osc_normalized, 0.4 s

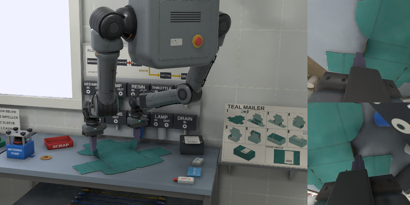R 499 -131 62, 0 0 -100, 4 -100 0, 0. L 488 125 61, 0 0 -100, 4 -100 0, 0. Base. Camera -1250 853 731, 83 -51 -23, -53 -85 1

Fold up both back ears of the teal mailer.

[-0.012, 0.240, -0.088, 0.000, 0.000, 0.000, 0.99, 0.011, -0.243, -0.084, 0.000, 0.000, 0.000, 0.99, 0.000, 0.000, 0.000]
